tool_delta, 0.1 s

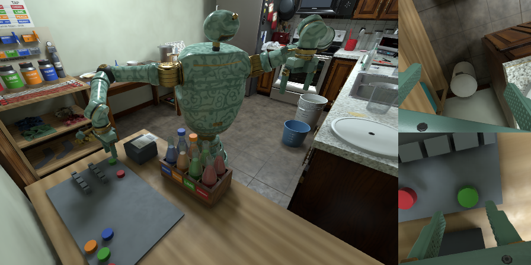R -402 541 654, 0 100 0, -78 0 62, 54. L 385 266 723, 0 100 0, 94 0 34, 110. Base. Camera 615, 0 55 83, 100 0 0

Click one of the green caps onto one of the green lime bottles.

R504506504 L500500500 B500500500
